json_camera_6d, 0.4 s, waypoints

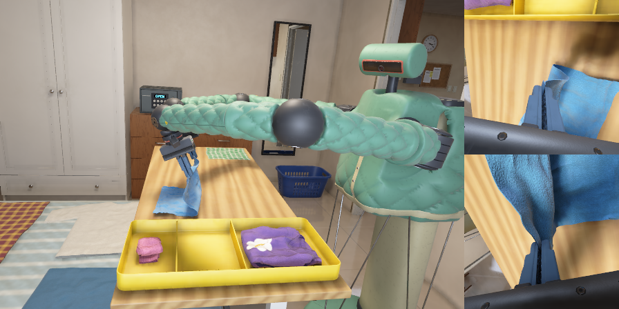R -160 5 1320, 35 90 27, -94 34 8, 3. L -152 65 1112, 35 90 26, -94 34 9, 3. Base. Camera 546, 7 -96 -28
{"right": {"position": [-0.160, 0.005, 1.320], "rotation": [0.015, 0.278, -0.960, -0.936, 0.342, 0.085], "gripper": 0.003}, "left": {"position": [-0.152, 0.065, 1.112], "rotation": [0.010, 0.276, -0.961, -0.936, 0.340, 0.088], "gripper": 0.003}, "base": [0.000, 0.000, 0.000]}

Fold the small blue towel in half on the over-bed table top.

{"right": {"position": [-0.102, -0.002, 1.320], "rotation": [0.025, 0.270, -0.963, -0.957, 0.285, 0.055], "gripper": 0.005}, "left": {"position": [-0.094, 0.057, 1.111], "rotation": [0.016, 0.273, -0.962, -0.957, 0.282, 0.064], "gripper": 0.005}, "base": [0.000, 0.000, 0.000]}
